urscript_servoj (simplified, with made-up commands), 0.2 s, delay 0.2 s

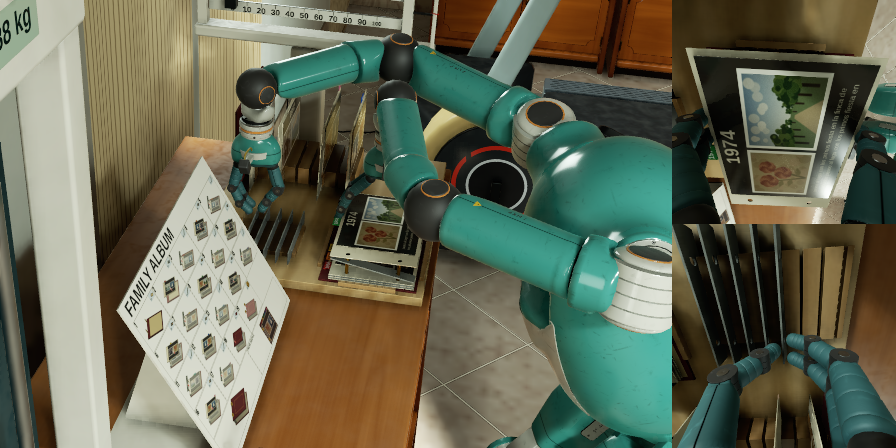R joints 105 77 -74 83 98 -89 47, 573 -346 59, -1 1 -100, 96 -29 -1, 6, tips 0 -12 146, 12 11 147, -12 11 147. L joints 124 -9 -63 58 84 -100 76, 346 -264 69, 2 4 -100, -95 30 0, 126, tips 0 82 141, 12 -82 141, -12 -82 141. Torso joints 392. Base. Camera 691 1389 1104, -13 -84 -53, -99 12 5
right: servoj([1.8282, 1.3399, -1.2941, 1.4414, 1.7157, -1.5558, 0.8215])
right: rq_move(243)
right: set_thumb([0.000, -0.012, 0.146])
right: set_index([0.012, 0.011, 0.147])
right: set_middle([-0.012, 0.011, 0.147])
left: servoj([2.1703, -0.1658, -1.1023, 1.0207, 1.4676, -1.7519, 1.3267])
left: rq_move(0)
left: set_thumb([0.000, 0.082, 0.141])
left: set_index([0.012, -0.082, 0.141])
left: set_middle([-0.012, -0.082, 0.141])
set_torso([0.392])
set_base([0.000, 0.000, 0.0000])

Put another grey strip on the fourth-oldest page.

right: servoj([1.8040, 1.3364, -1.2962, 1.4477, 1.7050, -1.5304, 0.8247])
right: rq_move(255)
right: set_thumb([0.000, -0.008, 0.146])
right: set_index([0.012, 0.007, 0.147])
right: set_middle([-0.012, 0.006, 0.147])
left: servoj([2.1661, -0.1857, -1.1200, 0.9964, 1.4568, -1.7536, 1.3228])
left: set_thumb([0.000, 0.063, 0.148])
left: set_index([0.012, -0.066, 0.148])
left: set_middle([-0.012, -0.066, 0.148])
